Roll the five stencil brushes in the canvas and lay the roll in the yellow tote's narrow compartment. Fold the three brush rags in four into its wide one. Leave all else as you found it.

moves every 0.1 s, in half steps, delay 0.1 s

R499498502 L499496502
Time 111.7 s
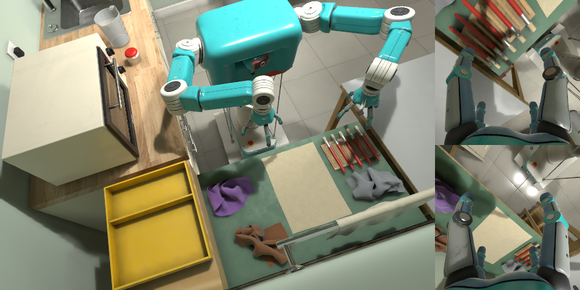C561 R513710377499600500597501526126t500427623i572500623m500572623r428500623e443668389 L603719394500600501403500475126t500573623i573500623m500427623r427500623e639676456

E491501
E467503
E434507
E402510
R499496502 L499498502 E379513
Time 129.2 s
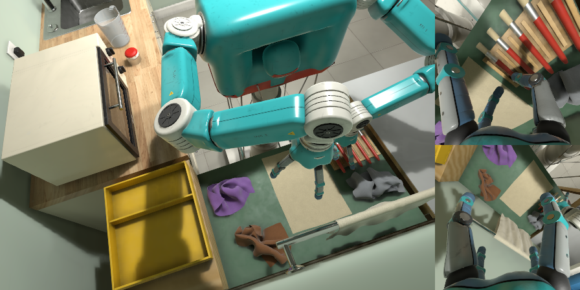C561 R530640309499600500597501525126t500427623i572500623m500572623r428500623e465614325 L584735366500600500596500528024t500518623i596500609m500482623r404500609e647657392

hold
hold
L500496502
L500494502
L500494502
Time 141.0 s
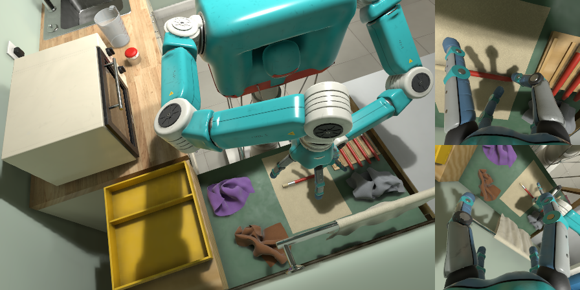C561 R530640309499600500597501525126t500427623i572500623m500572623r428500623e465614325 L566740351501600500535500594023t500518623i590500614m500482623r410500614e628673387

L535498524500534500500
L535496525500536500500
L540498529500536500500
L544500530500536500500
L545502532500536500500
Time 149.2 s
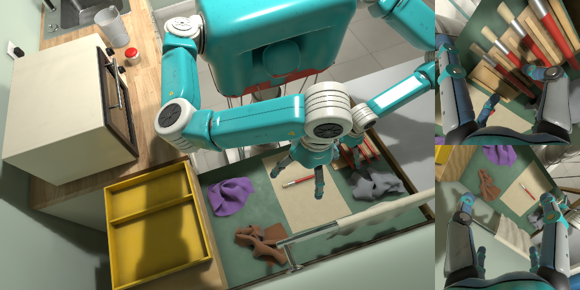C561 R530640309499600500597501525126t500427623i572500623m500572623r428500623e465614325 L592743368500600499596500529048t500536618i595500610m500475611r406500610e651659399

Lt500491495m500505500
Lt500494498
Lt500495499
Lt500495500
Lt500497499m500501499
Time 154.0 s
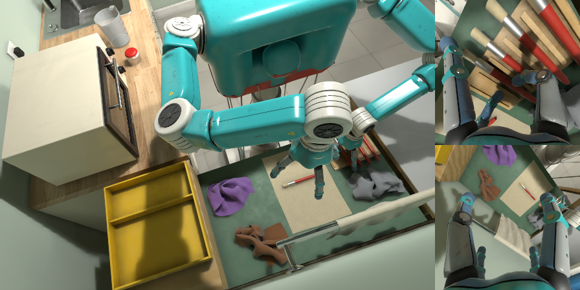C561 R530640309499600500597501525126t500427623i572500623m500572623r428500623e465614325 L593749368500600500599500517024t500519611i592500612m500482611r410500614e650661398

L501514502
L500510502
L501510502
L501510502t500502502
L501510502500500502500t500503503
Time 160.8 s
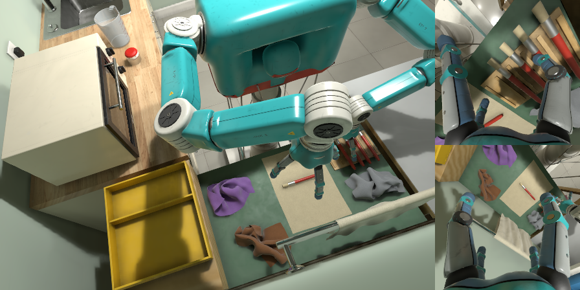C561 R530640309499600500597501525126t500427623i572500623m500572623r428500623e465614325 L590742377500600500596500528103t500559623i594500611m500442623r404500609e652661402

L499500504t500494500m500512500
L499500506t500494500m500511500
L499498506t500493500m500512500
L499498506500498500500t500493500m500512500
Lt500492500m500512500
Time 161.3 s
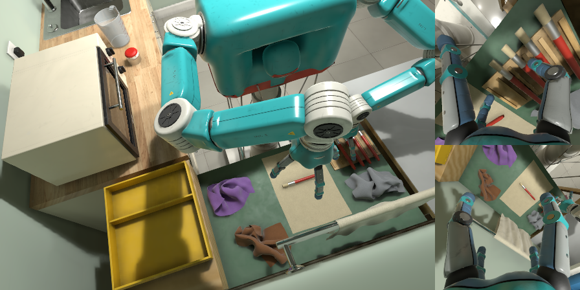C561 R530640309499600500597501525126t500427623i572500623m500572623r428500623e465614325 L590742378500600500596500529077t500549623i594500611m500458623r404500609e652661403

L499500504t500492500m500512500
L499500506t500490500m500513500
L498498508t500488500m500513500
L498498508t500488500i502500498m500512500
L499500506t500487500m500506500
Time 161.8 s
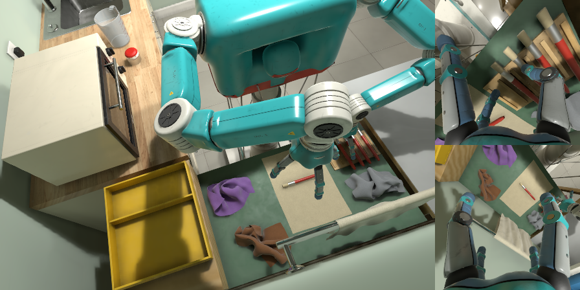C561 R530640309499600500597501525126t500427623i572500623m500572623r428500623e465614325 L590743379500600500596500529046t500535624i594500610m500475624r404500609e653662403

L499500506t500487500m500505500
L499498506t500494500m500503499
L499498506t500494497i502500499m500513495r502500502
L499498506t500496500i503500497m500501500r499500500
L499498506t500493498i502500498m500507497r501500501
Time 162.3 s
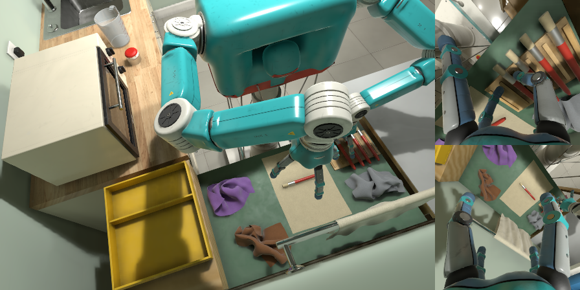C561 R530640309499600500597501525126t500427623i572500623m500572623r428500623e465614325 L589743380500600500596500529022t500521622i594500611m500486622r404500609e653662404

L499500506t500489495i498500501m500512493r503500502
L500500506t500499500i501500499m500496501r499500499
L499498506t500502502m500493503
L499498504500498500500r498500498
L499500504r497500497
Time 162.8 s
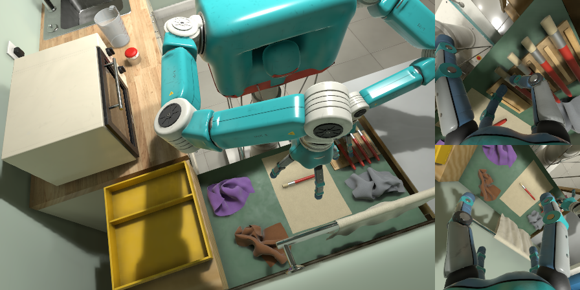C561 R530640309499600500597501525126t500427623i572500623m500572623r428500623e465614325 L589744381500600500596500529017t500516622i595500609m500486622r406500611e653663405

L499500504r497500497
L499498506r497500497
L499498506
Lr497500497
L499498504
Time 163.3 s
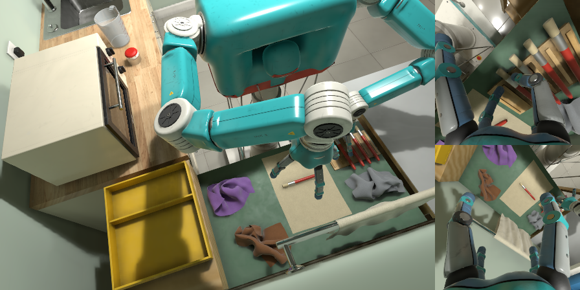C561 R530640309499600500597501525126t500427623i572500623m500572623r428500623e465614325 L589744382500600500595500530022t500518623i596500609m500482623r407500611e653663405

L499498504
L499498504
hold
hold
hold
L500506502
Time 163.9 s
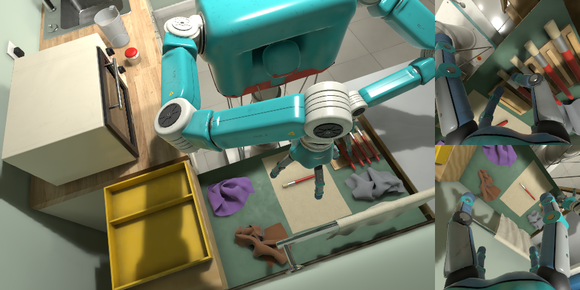C561 R530640309499600500597501525126t500427623i572500623m500572623r428500623e465614325 L589744383500600500595500530022t500518623i596500609m500482623r407500611e653663405

L501514502
L500516502
L500514500
L500514500
L500514502
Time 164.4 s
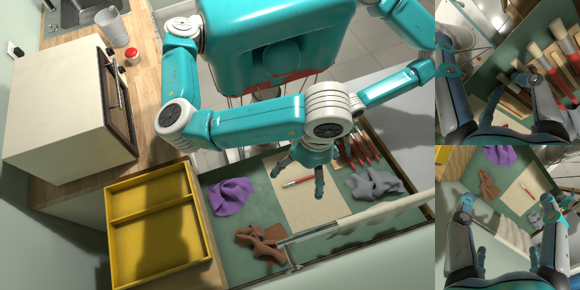C561 R530640309499600500597501525126t500427623i572500623m500572623r428500623e465614325 L589749383500600500595500530022t500518623i596500609m500482623r407500611e651666406

L499508504
Lr495500496
Lr496500497
hold
Lt500496500m500503500
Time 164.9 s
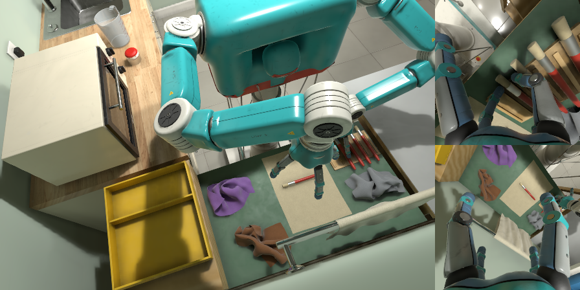C561 R530640309499600500597501525126t500427623i572500623m500572623r428500623e465614325 L589749383500600499595500530022t500518623i596500609m500483623r405500609e651666406

Lt500495500m500504500
hold
L500504502t500494499m500505500
Lt500494499m500505500
Lm500505500
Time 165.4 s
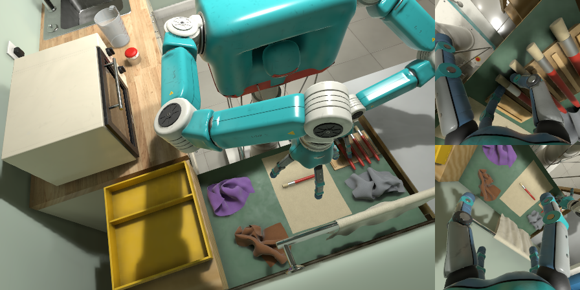C561 R530640309499600500597501525126t500427623i572500623m500572623r428500623e465614325 L589749383501600500595499530016t500515624i596500609m500486623r403500608e651666406

Lt500494499m500505500
Lt500496498m500504498r501500500
Lt500490495i497500503m500512493r503500503
Lt500485491i495500504m500520487r505500504
Lt500484490m500522486r505500504
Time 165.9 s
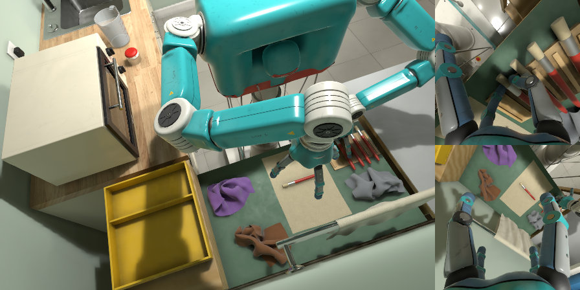C561 R530640309499600500597501525126t500427623i572500623m500572623r428500623e465614325 L589749383501600500595500530009t500512623i594500610m500489622r405500610e651666406

Li495500504r505500504
Lt500485491i495500504r505500504
Li494500504r505500504
hold
Li494500504r505500504
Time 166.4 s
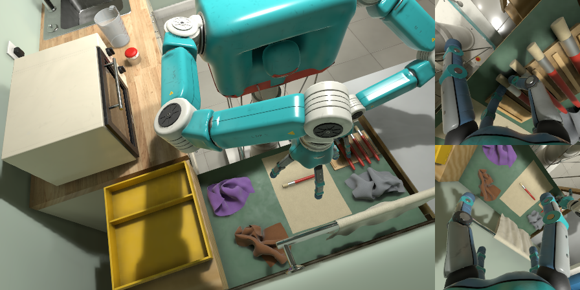C561 R530640309499600500597501525126t500427623i572500623m500572623r428500623e465614325 L589749383501600499595500530008t500511623i586500616m500489622r408500612e651666406

Li494500503
hold
Li495500503
Li494500503r506500504
L500496502
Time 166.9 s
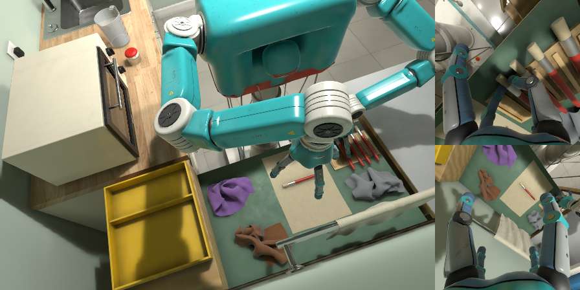C561 R530640309499600500597501525126t500427623i572500623m500572623r428500623e465614325 L589749383501600499595500530008t500511623i579500620m500489622r408500613e651666406

L500490502
L500484502
L500480502r506500504
L500478502r506500504
L500478500
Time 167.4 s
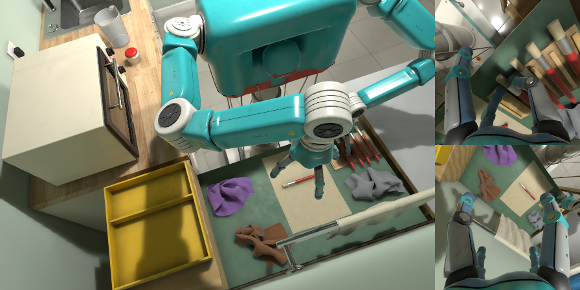C561 R530640309499600500597501525126t500427623i572500623m500572623r428500623e465614325 L589745383500600500595500530008t500511623i575500622m500489622r416500618e652664406

L498480500r506500503
L498484500
L500490502
L500494502r505500502
hold
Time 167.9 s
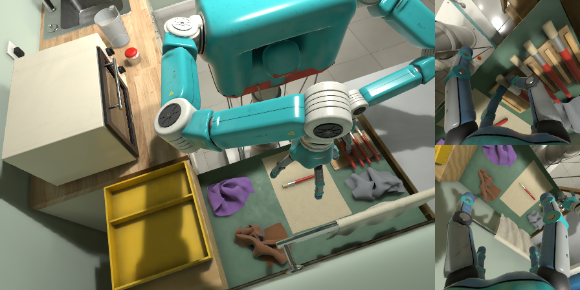C561 R530640309499600500597501525126t500427623i572500623m500572623r428500623e465614325 L589742383500600500595500530008t500511623i575500622m500489622r421500620e653663405

hold
Lt500483489m500524483
Lt500479485m500530477
Lt500478485m500530476
hold
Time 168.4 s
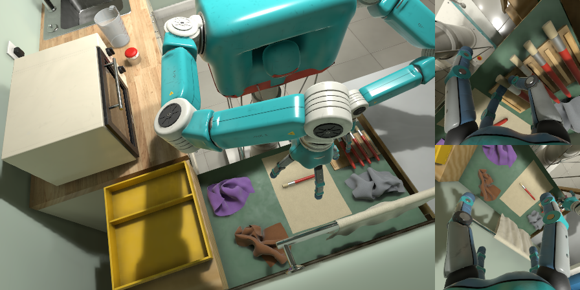C561 R530640309499600500597501525126t500427623i572500623m500572623r428500623e465614325 L589742383500600500595500530008t500511622i575500622m500490622r424500621e653663405

hold
L500490502
L500480502
L500476500
L500476500
L500478500
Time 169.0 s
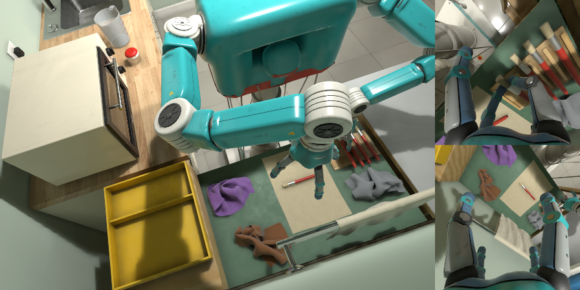C561 R530640309499600500597501525126t500427623i572500623m500572623r428500623e465614325 L589739383500600500595500530008t500511622i575500622m500490622r424500621e654661405

L500480502e504486493
L500486502
hold
hold
L484498492500492500500
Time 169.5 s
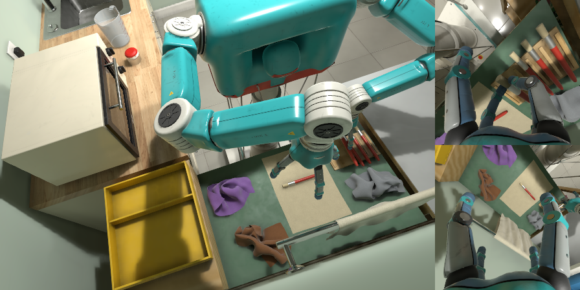C561 R530640309499600500597501525126t500427623i572500623m500572623r428500623e465614325 L589736383500600500595500530008t500511622i575500622m500490622r424500621e655659404

L469498484500482500500
L463498482500478500500
L461498482500480500500
L462500480500478500500
L460498477500476502500
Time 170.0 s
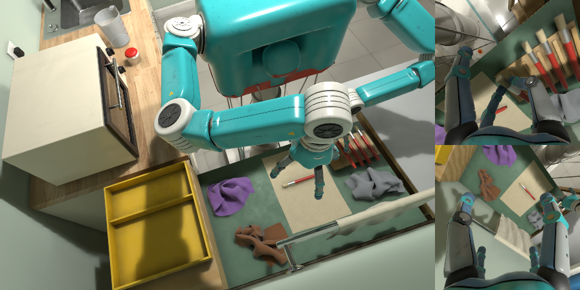C561 R530640309499600500597501525126t500427623i572500623m500572623r428500623e465614325 L579736377500600500588500548008t500511622i575500622m500490622r424500621e647665398

L460498477500476500500
L458500477498476500500
L458500477498474500500m500531475
L457500476500472500500
L455500474500470500500
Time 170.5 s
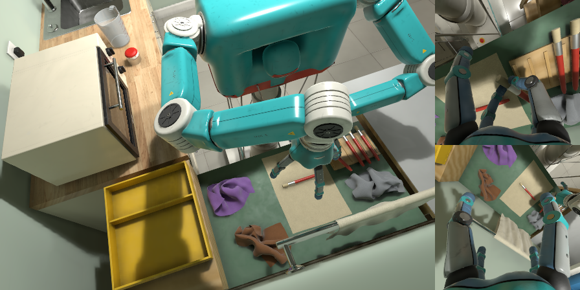C561 R530640309499600500597501525126t500427623i572500623m500572623r428500623e465614325 L569736371500600500575500566008t500511622i575500622m500490622r424500621e636672393

L456500472498470500500
L454500472498468501500
L454500472500466502500
L453502467500466500500
L450502462498466500500
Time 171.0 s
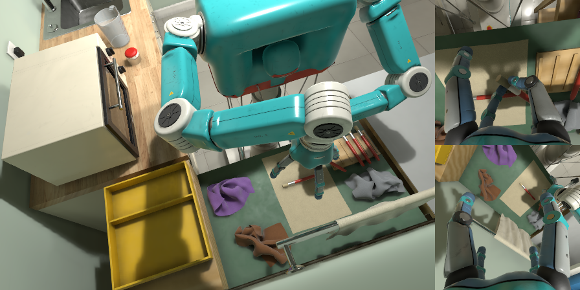C561 R530640309499600500597501525126t500427623i572500623m500572623r428500623e465614325 L557737363500600500551500586008t500511622i575500622m500490622r424500621e623678388

L446502459498464500500
L446502459500464500500
L448502460500464500500
L450504460498464500500
L454504463498464501500
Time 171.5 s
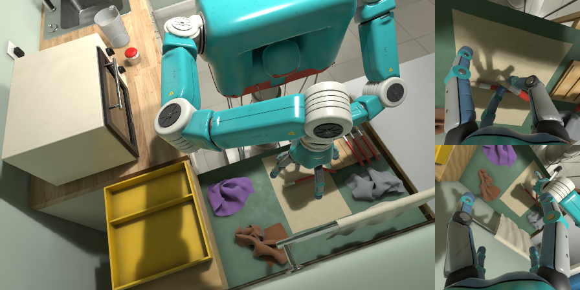C561 R530640309499600500597501525126t500427623i572500623m500572623r428500623e465614325 L542739351500600500519499598008t500511622i575500622m500490622r424500621e605681384

L459504467498464501500e448496487
L468506473498466500500
L473506478500466500500
L479506484500468500500
L486506490498472500500
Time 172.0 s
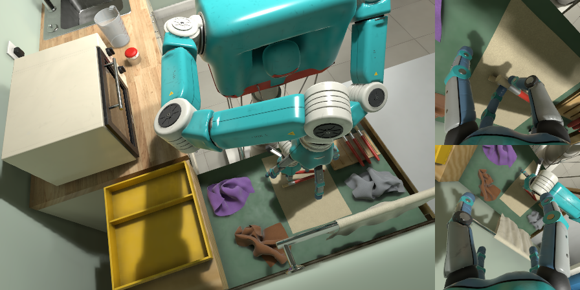C561 R530640309499600500597501525126t500427623i572500623m500572623r428500623e465614325 L532741343500600501485499599008t500511622i575500622m500490622r424500621e592680382

L493506496498480501500
L498508501500490502500
L501512502500496500500
L500512500
L500514502
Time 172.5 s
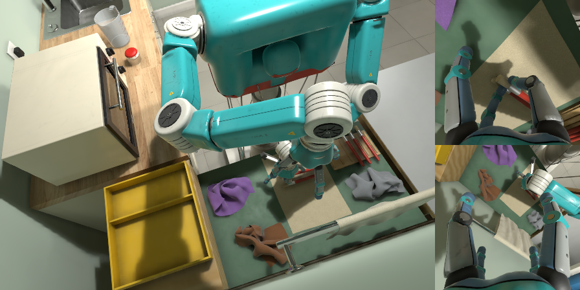C561 R530640309499600500597501525126t500427623i572500623m500572623r428500623e465614325 L531744342500600500472500596008t500511622i575500622m500490622r424500621e590682383

L500514502
L500514502
L500514502
L501516502
L502516500
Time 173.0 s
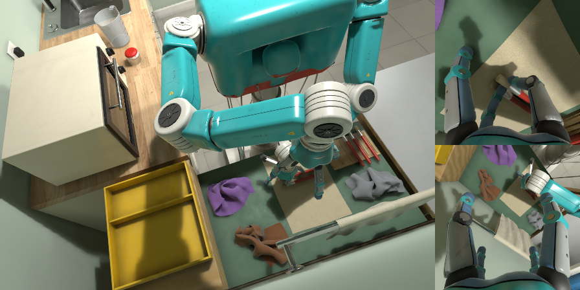C561 R530640309499600500597501525126t500427623i572500623m500572623r428500623e465614325 L531748342501600500473500596008t500511622i575500622m500490622r422500620e588682384

L504514501
Lr502500502
hold
hold
hold
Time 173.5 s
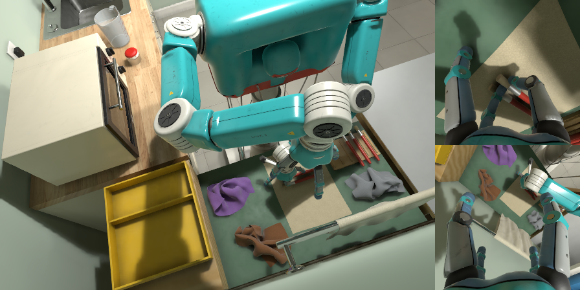C561 R530640309499600500597501525126t500427623i572500623m500572623r428500623e465614325 L531750342503600501473500596008t500511622i575500622m500490622r416500618e587682384

hold
Lt500486492m500521487r503500502
Lt500498499m500504498r501500500
Lt500501500m500499500r501500500
Lt500502500m500498500r501500500
